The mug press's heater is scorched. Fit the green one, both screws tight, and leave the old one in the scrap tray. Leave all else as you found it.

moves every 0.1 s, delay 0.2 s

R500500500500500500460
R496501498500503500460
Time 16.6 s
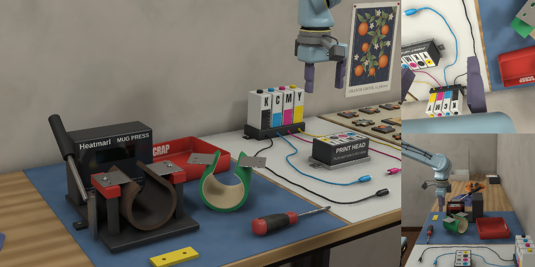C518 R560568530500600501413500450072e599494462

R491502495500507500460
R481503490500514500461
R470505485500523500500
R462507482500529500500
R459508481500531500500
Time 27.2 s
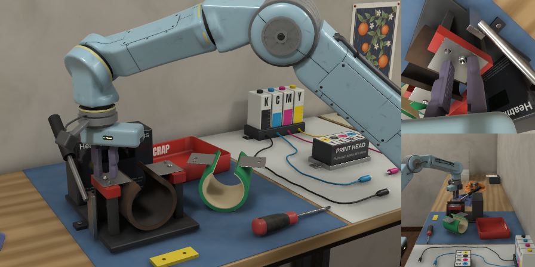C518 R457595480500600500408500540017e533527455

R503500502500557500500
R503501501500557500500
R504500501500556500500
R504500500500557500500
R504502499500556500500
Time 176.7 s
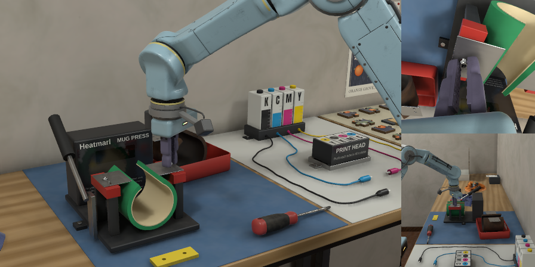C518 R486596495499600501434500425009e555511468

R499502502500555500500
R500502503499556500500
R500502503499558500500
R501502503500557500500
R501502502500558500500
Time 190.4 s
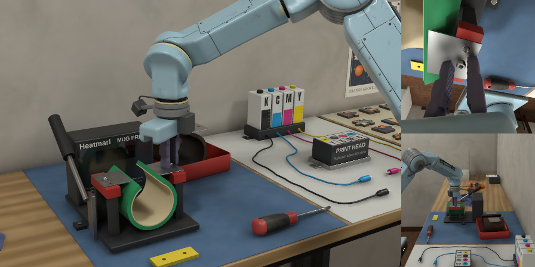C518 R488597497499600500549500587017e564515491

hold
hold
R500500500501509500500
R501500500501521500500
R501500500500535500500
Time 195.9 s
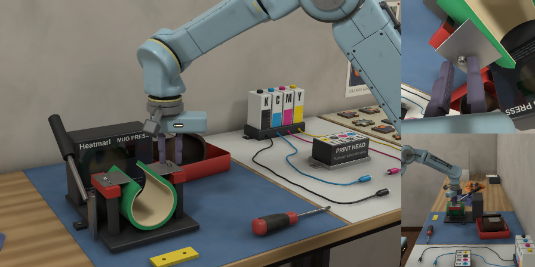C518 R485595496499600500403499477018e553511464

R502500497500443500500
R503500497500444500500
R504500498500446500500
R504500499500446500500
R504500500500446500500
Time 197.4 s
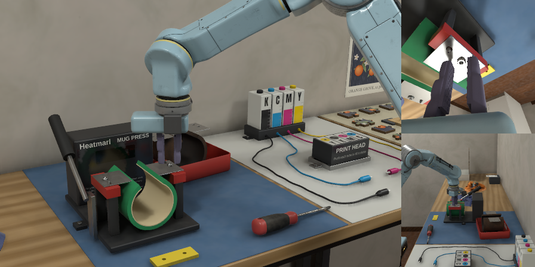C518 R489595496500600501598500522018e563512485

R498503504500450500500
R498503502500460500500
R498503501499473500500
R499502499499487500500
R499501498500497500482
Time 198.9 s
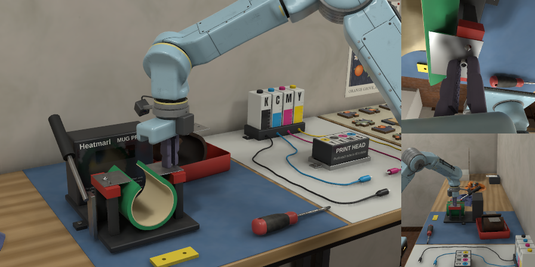C518 R488596497499600500567500574009e563514490

R501500499501553500500
R501500499501555500500
R501500498501554500500
R500500498500554500500
R500500499500554500500
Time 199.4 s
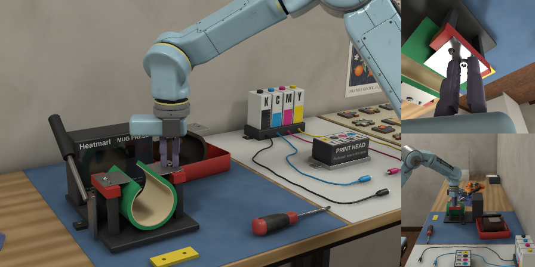C518 R488597496499600500599501483009e561512482

R500500499500554499500
R499500499500555499500
R499500499500555499500
R499500500500555499500
R499500500500554499500
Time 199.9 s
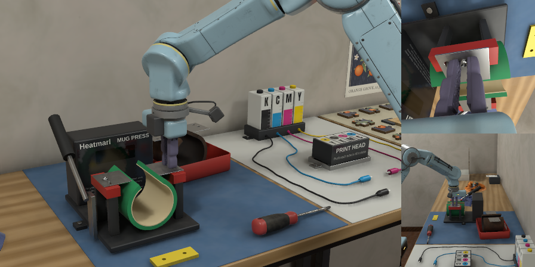C518 R487597495499600500535500407009e559511475

R499500500500554499500
R499500501500554499500
R499500501500554499500
R499500501500555500500
R499500502500555500500
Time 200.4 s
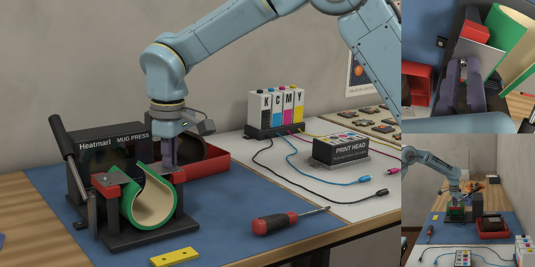C518 R486597495499600500439499421009e555511468

R500500502500556499500
R500500502500556499500
R500500502500557500500
R501500502500556500500
R501500502500557500500
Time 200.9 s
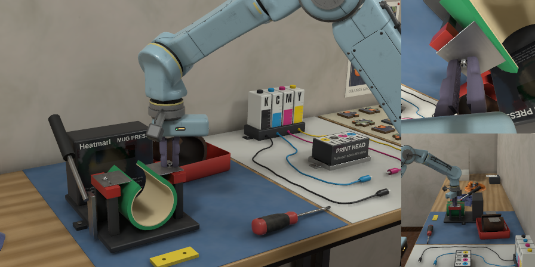C518 R486597496499600501401499516009e552511461

R502500502500558500500
R502500502500556500500
R502500501500556500500e491505482
R502500501500556500500
R503500501500557500500
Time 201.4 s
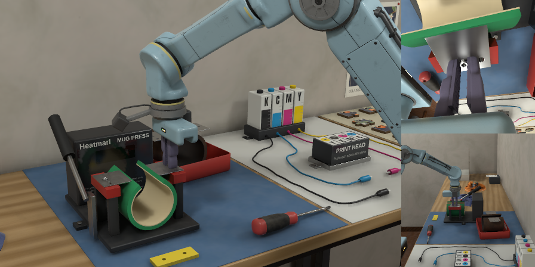C518 R487597497500600501467499594009e547514453

R503500500500556501500
R502500500501550500500
R502500500501539500500
R501500500500524500500
R501500501500511500500
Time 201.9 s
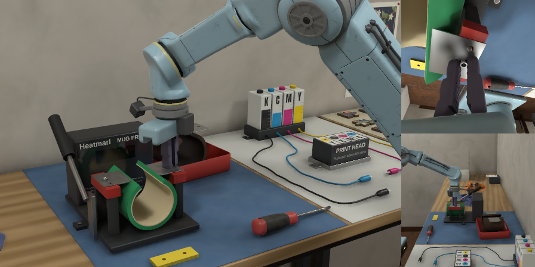C518 R488597497500600500558500581009e543517444

hold
hold
R501498502501499500510
R502497503501497500508
R501496502500487500500
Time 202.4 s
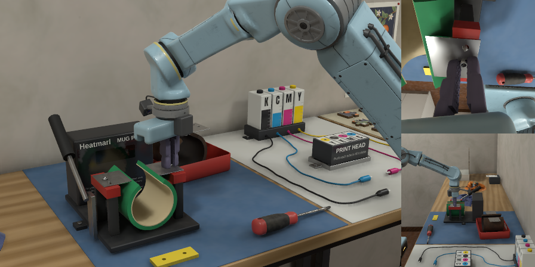C518 R488597497500600500566500575011e543517443

R499498501500475500500
R497499501500460500500
R496499501500449500500
R496499501500444500500
R496500500500443500500
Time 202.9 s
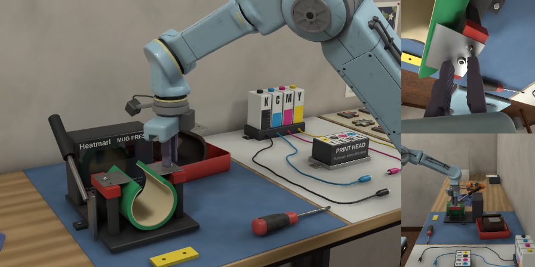C518 R487595498500600501515499599017e546514449

R497500499500442500500
R497500498500443500500
R497500497500444500500
R498500497500444499500
R498500496500443499500
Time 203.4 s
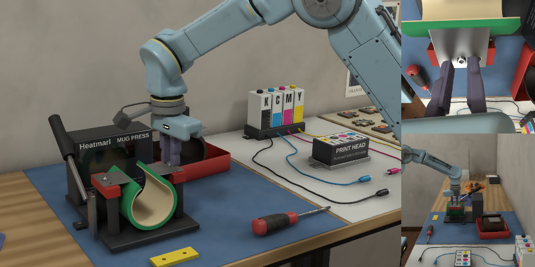C518 R486595497499600501419499559017e550512458

R499500496500442500500
R500500496500443500500
R501500497500443500500
R502500497500443500500
R503500497500443500500
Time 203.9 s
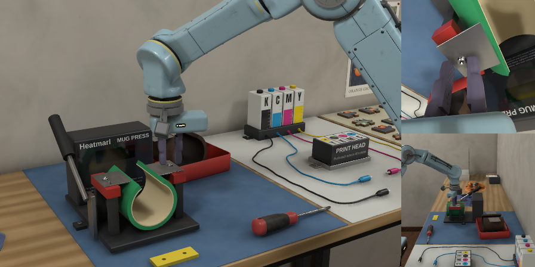C518 R485595495499600500410499457017e554511465

R503500497500445500500
R503500498500445500500
R504500499500445500500
R504500500500446500500
R504500501500446500500
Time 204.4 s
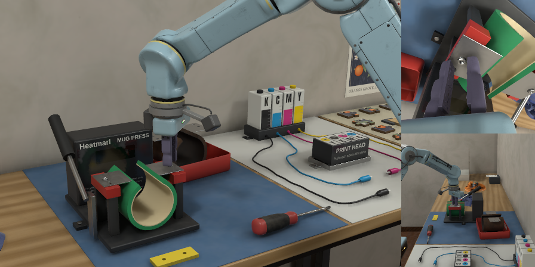C518 R487595494499600500494500400017e558510472

R504500501500446500500
R503500502500447500500
R502500503500446500500e504501510
R502500503500445500500
R502500503500446500500
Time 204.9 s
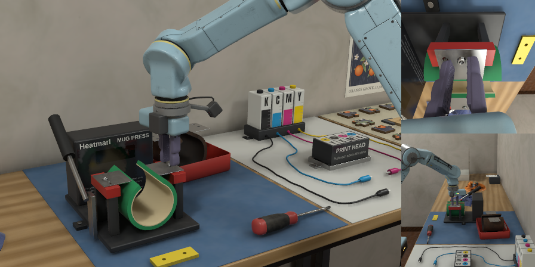C518 R489595495500600500582500443017e561510479

R501500504500446500500
R499500504500445500500
R499501504500446500500
R499502504500446500500
R498502503500450500500
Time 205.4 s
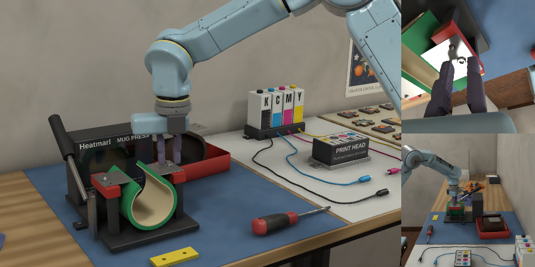C518 R489595497500600501591500541017e563512486

R498503502499460500500
R498503501499473500500
R498501499500487500500
R499501498500497500482
hold
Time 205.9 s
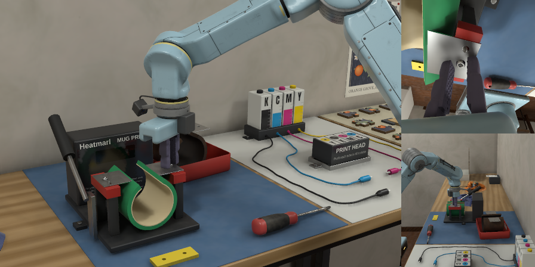C518 R488596498499600501548500587017e563515491

R500500499
hold
R501500500500505500500
R501500500500516500500
R502500500500529499500
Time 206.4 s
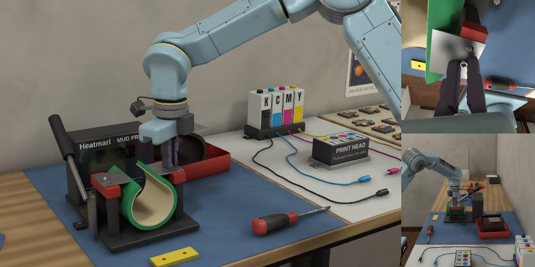C518 R488597497499600500551500586009e563515491

R502500499500542499500
R502500499501551500500
R502500498501554500500
R501500498500555500500
R501500498500555500500
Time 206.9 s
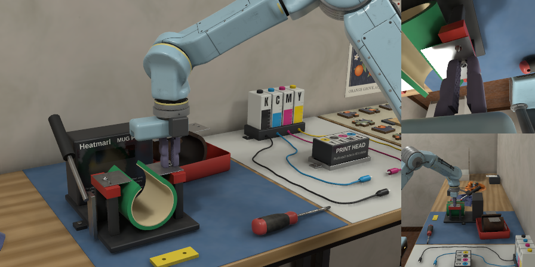C518 R488597496499600500597501525009e562513485

R500500498500554499500
R500500498500555499500
R499500498500555500500
R499499499500554500500
R499499499500554499500
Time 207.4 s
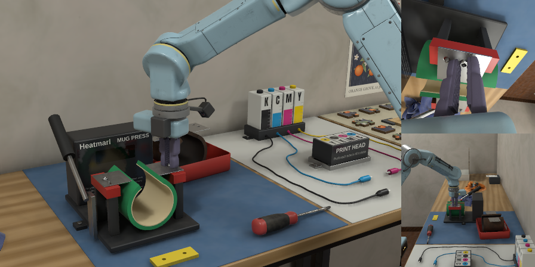C518 R488597495499600500570501429009e560511478

R498499499500554499500
R498499500500554499500
R498499500500554500500
R498499501501554500500
R498499501500555499500
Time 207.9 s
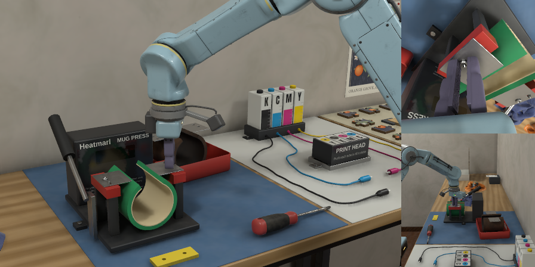C518 R487597495499600500476499403009e557510471

R499499501500553500500
R499499502500554500500
R499499502500556500500
R500499503500557500500
R500499503500557500500
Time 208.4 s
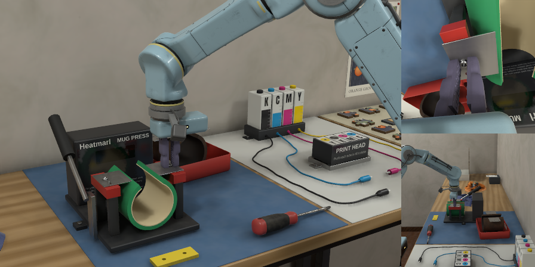C518 R486597496499600500404499472009e553511464

R501499503500557500500
R501499503500557500500
R502499502500557500500
R502499502500556500500
R503499502500556500500
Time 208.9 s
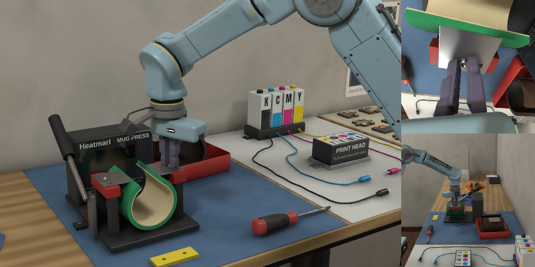C518 R486597497499600500431499572009e549512457

R503499501500557500500
R503499501500557500500
R503499500500556500500e490508479
R503499500500550500500
R502499500501539500500
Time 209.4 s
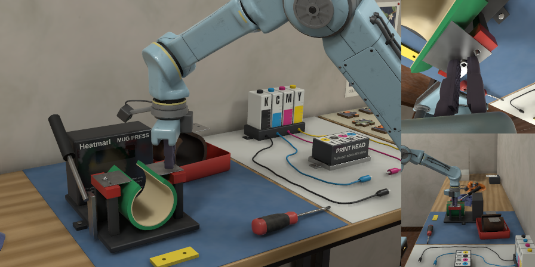C518 R488597497499600500531500595009e545515447

R501500500501525500500
R501500500500510500500
hold
R501500501500500499500
hold
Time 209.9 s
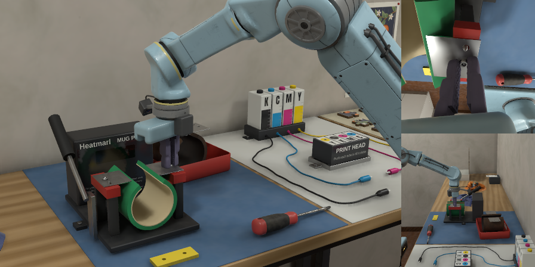C518 R488597497499600500565501576009e543517443

hold
R501499501500500500510
R502497502500499500508
R502494502500494500500
R502493500500486500511
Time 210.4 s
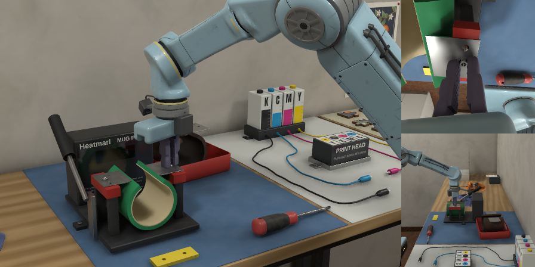C518 R488596497500600500565500576019e543517443

R505492499500473500500
R508490497500461500500
R512490496500452500500
R515492495500448500500
R517493494500446500500
